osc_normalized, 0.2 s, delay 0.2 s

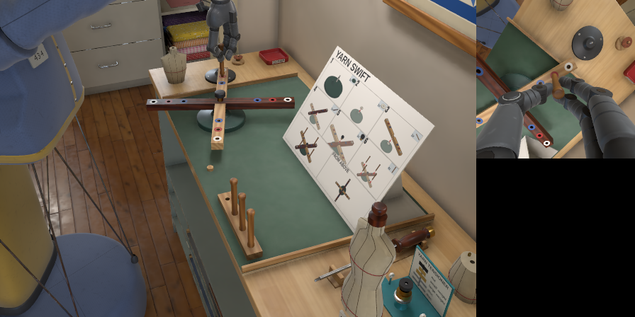R 579 289 162, 0 9 -100, 51 86 8, 1, tips 0 -14 176, 15 15 178, -15 5 176. Camera 760 -1192 862, -8 80 -60, 100 8 -2

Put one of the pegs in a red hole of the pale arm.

[0.000, -0.001, -0.017, 0.000, 0.000, 0.000, 1.00, 0.000, 0.000, 0.000, 0.000, 0.000, 0.000, 0.000, 0.000, 0.000]
